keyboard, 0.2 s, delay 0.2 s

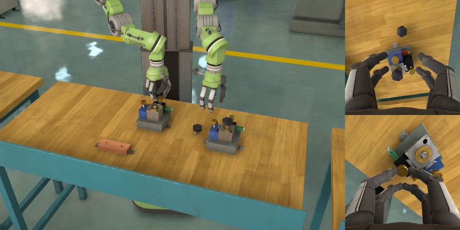R -79 877 1412, 0 100 0, -86 0 -51, 18, tips 19 -17 145, 18 17 146, -18 5 141, -18 -5 141. L 146 816 1249, 0 100 0, 54 0 84, 64, tips 19 40 147, 18 -40 147, -18 -40 147, -18 40 147. Base. Camera 991, -1 57 82, 100 2 0

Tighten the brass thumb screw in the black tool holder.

R> d6 r1 k1 e21 x16 thumb -1 1 0 index 0 -2 0 middle 0 -2 -1 ring 0 2 -1
